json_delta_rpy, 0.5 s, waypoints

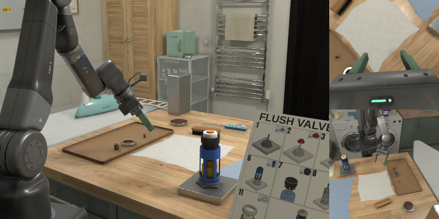R 568 -131 989, 32 -48 -82, -82 -57 1, 81. Base. Camera -639 -662 1395, 90 35 -26, 36 -93 -1

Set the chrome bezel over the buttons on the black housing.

{"arm": {"position": {"x": 85.1, "y": 137.5, "z": -75.4}, "rotation": {"roll": 1.0, "pitch": 0.3, "yaw": 10.0}}, "base": {"forward": -0.2, "left": -0.1, "turn_left": 0.0}}
